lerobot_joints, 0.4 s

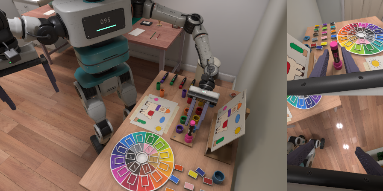R joints -2 114 21 115 -60 96 -149, 336 -381 337, 0 0 -100, 0 -100 0, 128. L joints 77 39 -101 68 -26 31 -82, 645 102 117, 39 -77 -51, -89 -45 0, 38. Torso joints 377. Base. Camera 912 -332 759, -59 41 -70, 59 81 -2
{"right_j1.pos": -1.9, "right_j2.pos": 114.1, "right_j3.pos": 21.4, "right_j4.pos": 114.8, "right_j5.pos": -60.0, "right_j6.pos": 95.9, "right_j7.pos": -148.6, "right_grip.pos": 100, "left_j1.pos": 76.7, "left_j2.pos": 39.5, "left_j3.pos": -100.8, "left_j4.pos": 68.1, "left_j5.pos": -26.1, "left_j6.pos": 31.0, "left_j7.pos": -81.8, "left_grip.pos": 30, "t1.pos": 377.4, "forward.pos": 0.0, "left.pos": 0.0, "turn_left.pos": 0.0}

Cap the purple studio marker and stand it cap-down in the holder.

{"right_j1.pos": -1.8, "right_j2.pos": 114.1, "right_j3.pos": 21.4, "right_j4.pos": 114.8, "right_j5.pos": -60.0, "right_j6.pos": 96.0, "right_j7.pos": -148.5, "right_grip.pos": 100, "left_j1.pos": 77.5, "left_j2.pos": 43.8, "left_j3.pos": -101.0, "left_j4.pos": 72.1, "left_j5.pos": -26.7, "left_j6.pos": 31.3, "left_j7.pos": -81.5, "left_grip.pos": 30, "t1.pos": 377.5, "forward.pos": 0.1, "left.pos": 0.0, "turn_left.pos": 0.0}
